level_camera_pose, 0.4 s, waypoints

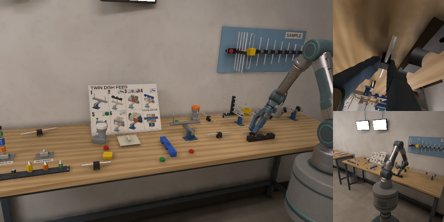R 577 598 1422, -47 87 -16, 34 1 -94, 21. Base. Camera 631, 2 33 94, 100 -5 0
R644649606453587484534501406021 B500500500

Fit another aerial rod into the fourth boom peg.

R649635604451587488525501403011
